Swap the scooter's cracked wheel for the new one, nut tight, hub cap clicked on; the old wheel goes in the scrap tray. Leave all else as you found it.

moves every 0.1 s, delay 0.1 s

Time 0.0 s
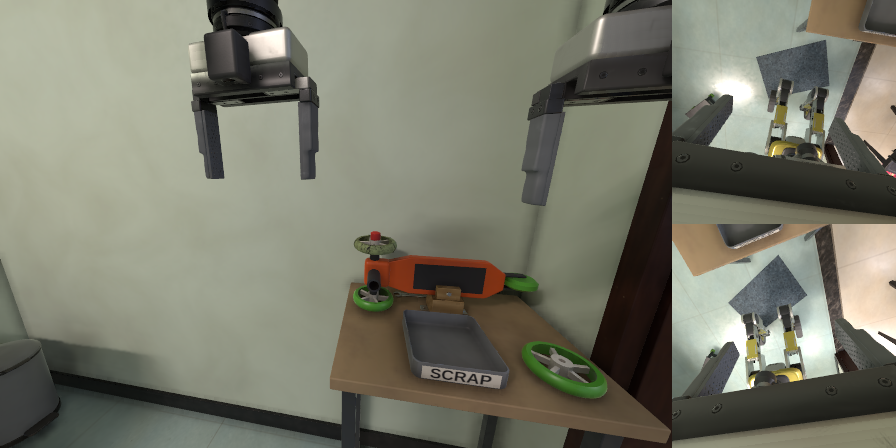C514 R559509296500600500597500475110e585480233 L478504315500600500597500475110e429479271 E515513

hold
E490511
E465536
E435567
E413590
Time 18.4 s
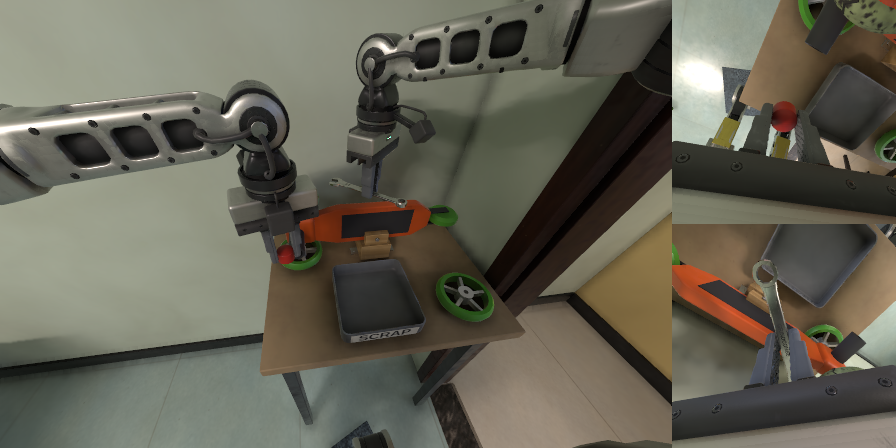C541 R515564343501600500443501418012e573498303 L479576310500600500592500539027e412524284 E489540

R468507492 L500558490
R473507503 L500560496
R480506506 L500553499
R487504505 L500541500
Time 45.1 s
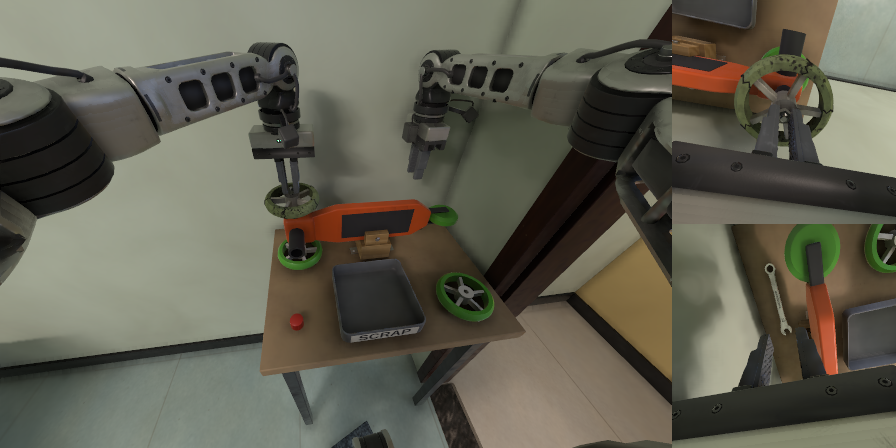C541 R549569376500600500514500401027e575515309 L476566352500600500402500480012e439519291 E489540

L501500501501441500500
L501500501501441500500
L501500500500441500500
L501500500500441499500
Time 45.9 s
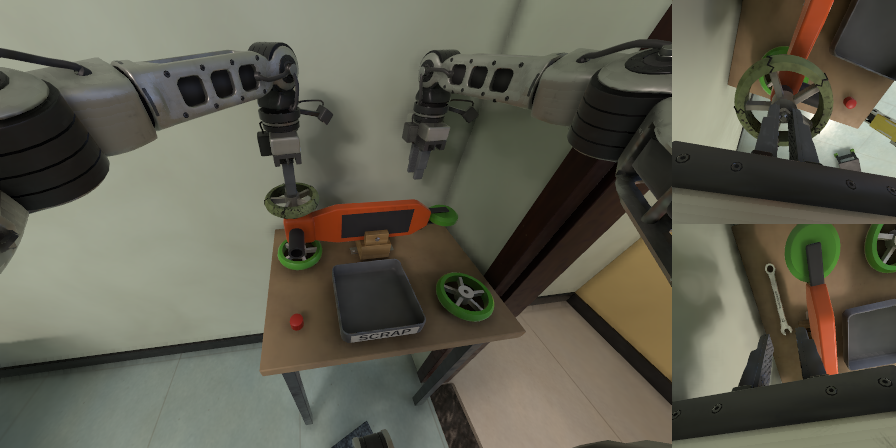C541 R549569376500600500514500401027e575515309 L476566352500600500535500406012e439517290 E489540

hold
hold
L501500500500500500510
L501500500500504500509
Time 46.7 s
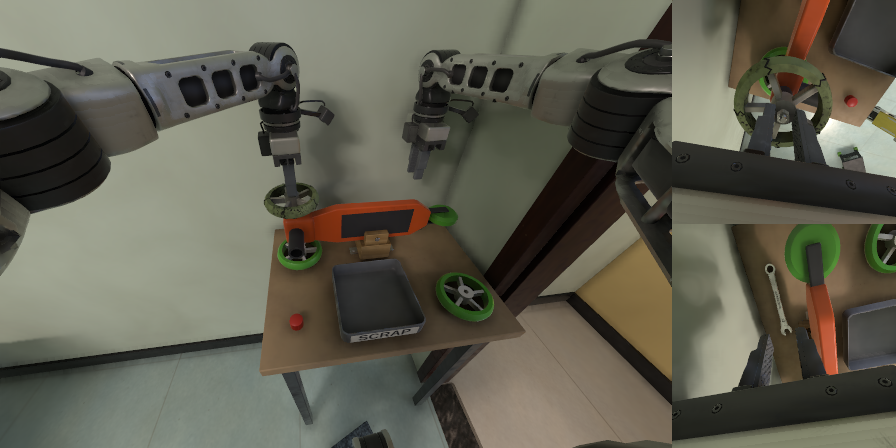C541 R549569376500600500514500401027e575515309 L476566352500600500512500401021e439517291 E489540

L499500500500559500500
L500500501500559500500
L500500501500559500500
L500500500500559500500
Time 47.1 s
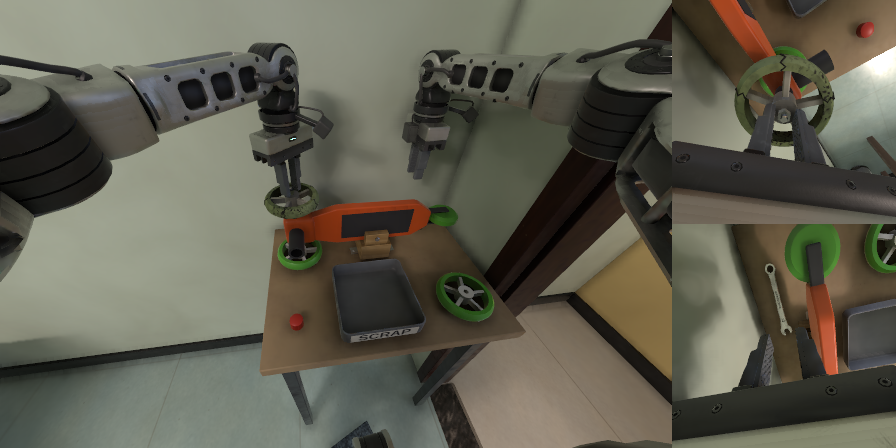C541 R549569376500600500514500401027e575515309 L476566352500600500432500426021e438518291 E489540

L500500500500559500500
L500500500500559500500
L500500500500559500500
L500500500500559500500
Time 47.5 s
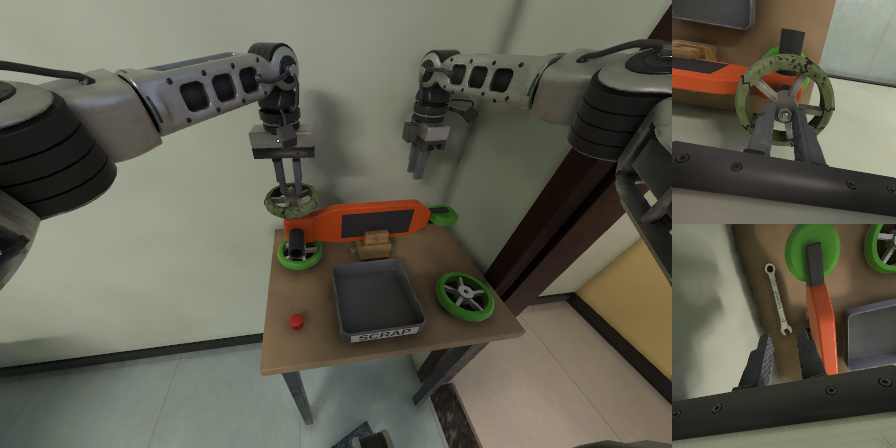C541 R549569376500600500514500401027e575515309 L476566352500600500400500505021e439519291 E489540

L500500500500559500500
L500500500500559500500
L500500500500559500500
L500500500500559500500
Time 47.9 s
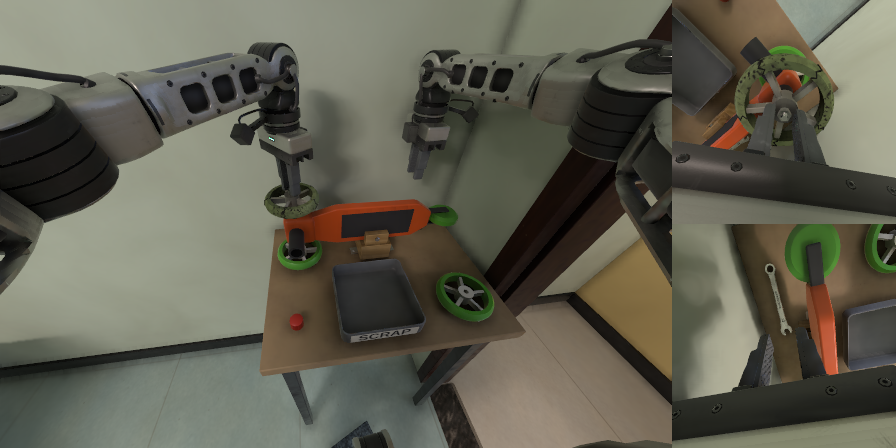C541 R549569376500600500514500401027e575515309 L476566352500600500439500579021e438520291 E489540

L500500500500559500500
L500500500500559500500
L500500500500559500500
L500500500500559500500
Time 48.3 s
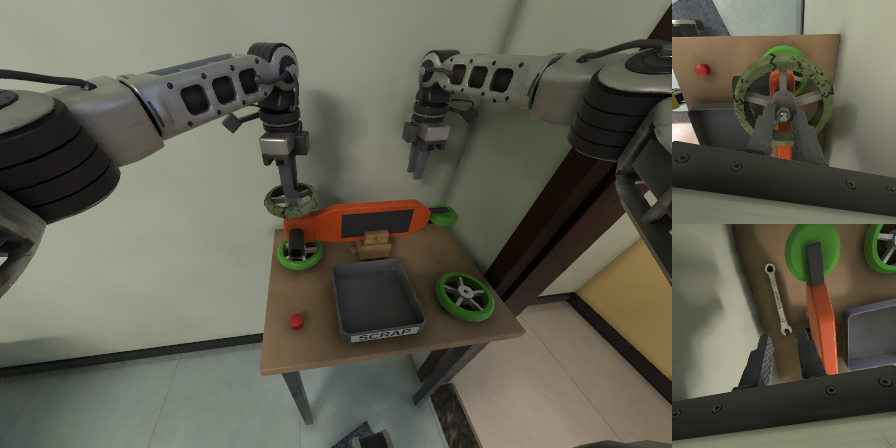C541 R549569376500600500514500401027e575515309 L476566352500600500522500598021e438521291 E489540

L500500500500559500500
L500500500500559500500
L500500500500559500500
L500500500500555500500
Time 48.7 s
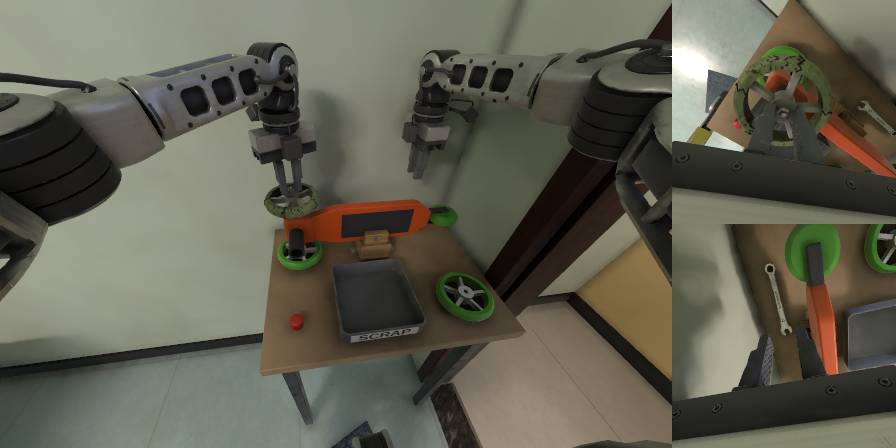C541 R549569376500600500514500401027e575515309 L476566352500600500589500546021e438521291 E489540

L500500500500535500500
L500500500500513500479
hold
hold
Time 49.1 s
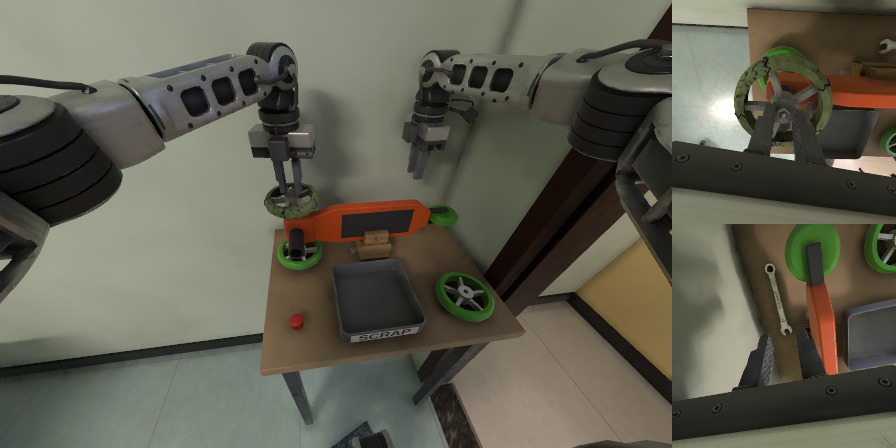C541 R549569376500600500514500401027e575515309 L476566352500600500600500495019e438522291 E489540

hold
L501500500500496500500
L501500500500477500500
L501500500500456500500
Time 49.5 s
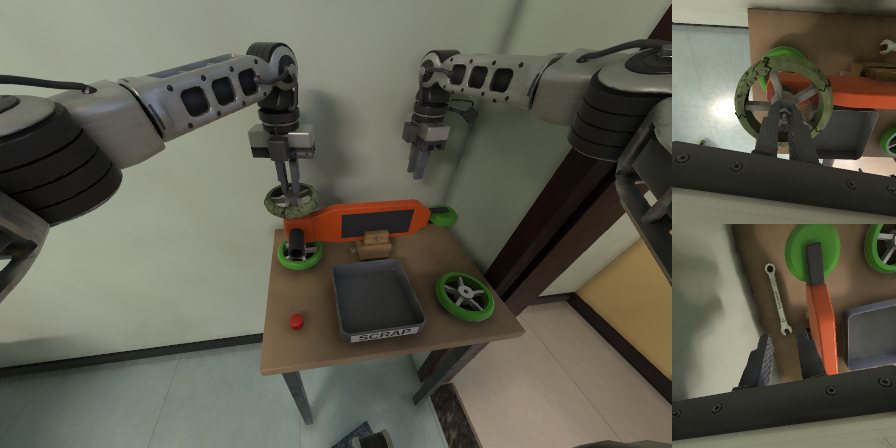C541 R549569376500600500514500401027e575515309 L476566352500600500600500497012e438522291 E489540

L501500500500446500500
L501500500500444500500
L501500500500444500500
L501500500500444500500
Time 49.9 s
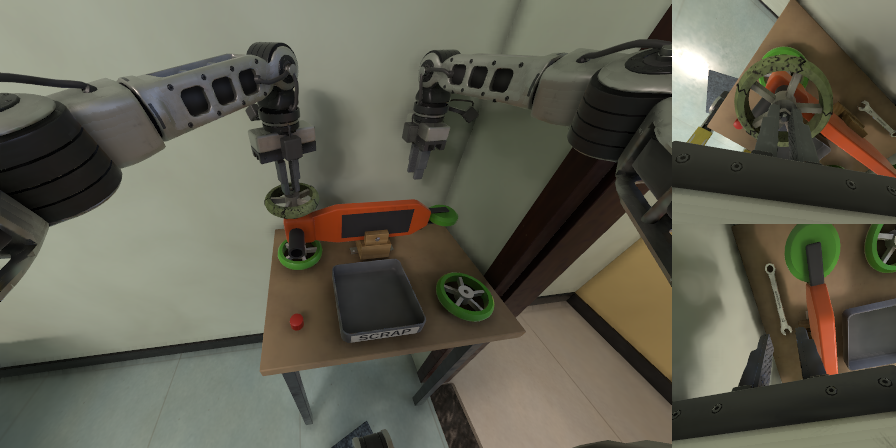C541 R549569376500600500514500401027e575515309 L476566352500600500577500564012e438521291 E489540

L501500500500444500500
L501500500500444500500
L501500500500444500500
L501500500500444500500
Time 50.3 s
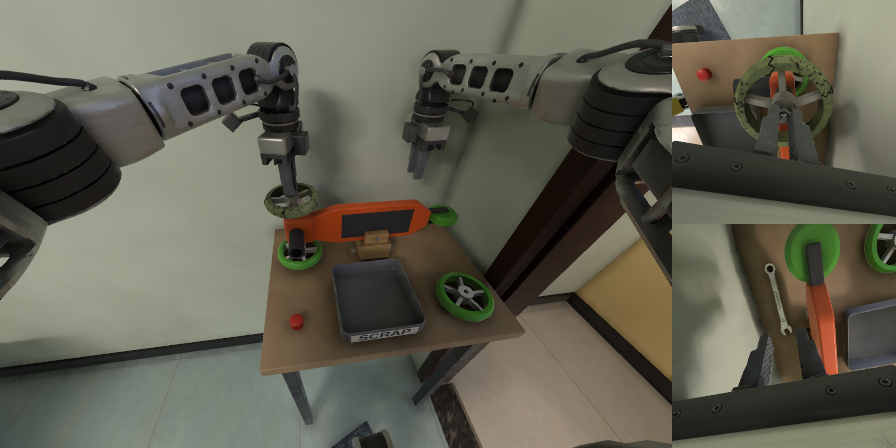C541 R549569376500600500514500401027e575515309 L476566352500600500505500600012e438521291 E489540

L501500500501444500500e500495500
L501500501501444500500
L501500501500444499500
L501500501501443499500
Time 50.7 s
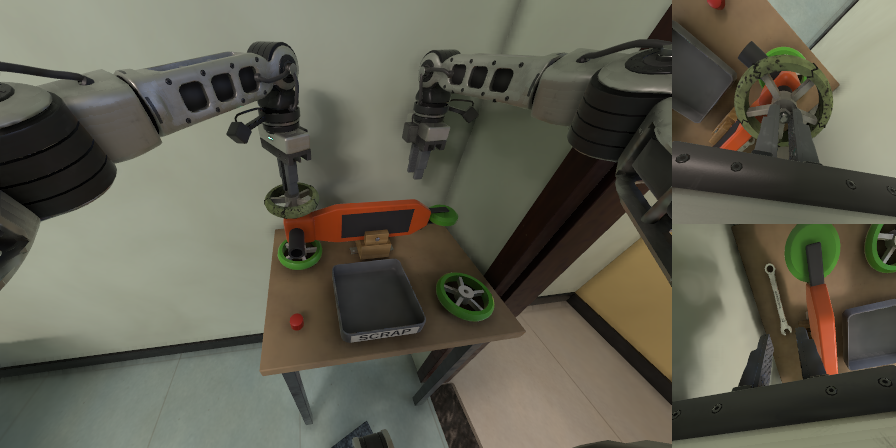C541 R549569376500600500514500401027e575515309 L476566352500600500430500571012e438519291 E489540

L501500501501443500500
L501500501500444500500
L501500501500444500500
R499499499500502500500 L501500501500444500500
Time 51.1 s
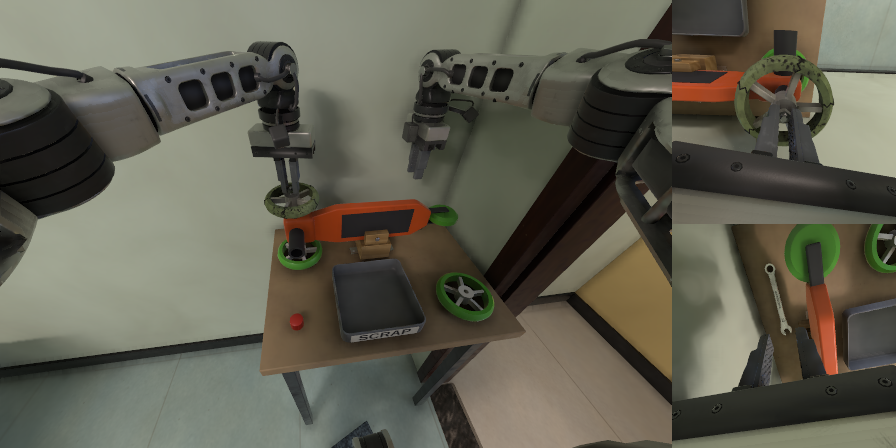C541 R549569377500600500514500401027e575515309 L476566352500600500400500496012e438519291 E489540

R493496492500510500500e504491496 L501500501500444500500
R486491483500520500500 L501500501501444500500
R478484472501532500500 L500500501501445500500
R473480464500542500517 L500500501500445500500
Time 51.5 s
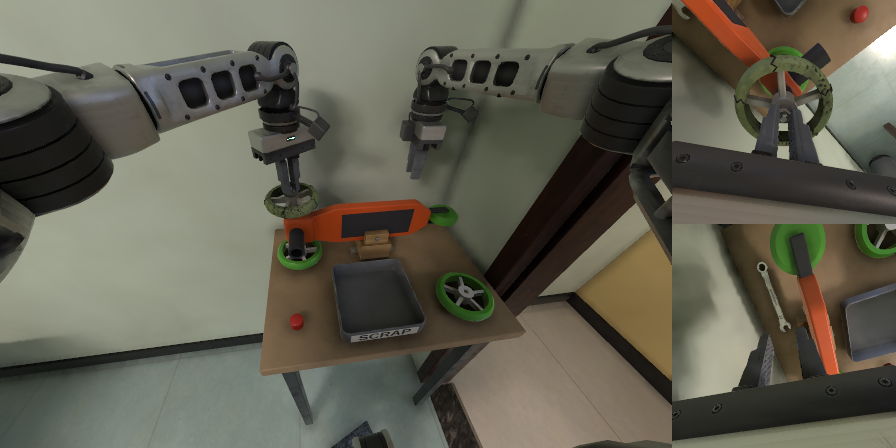C541 R546567373500600500499500400027e577512308 L476566352500600500436500423012e439518291 E489540

R474476458500547500500 L500500501500445500500
R478476456500547500500e511473482 L500500500500447500500
R485479463500538500500 L500499500501465500500
R491485473499527500500 L500497500500486500500
